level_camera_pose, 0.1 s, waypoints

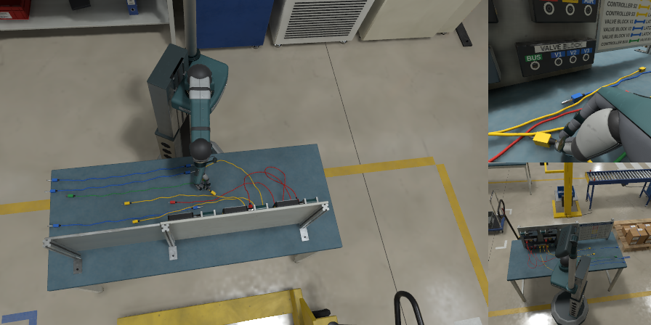R 13 1891 602, 52 78 -35, -61 4 -79, 0, tips 15 37 125, 17 51 126, 7 43 74. Base. Camera 2802, 10 92 37, 99 -11 0
R503973401552578465439504421000t500500500i500500500m500500500 B500500500

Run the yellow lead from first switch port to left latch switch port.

R503973401552578464439504421010t500491500i498518501 B501500500
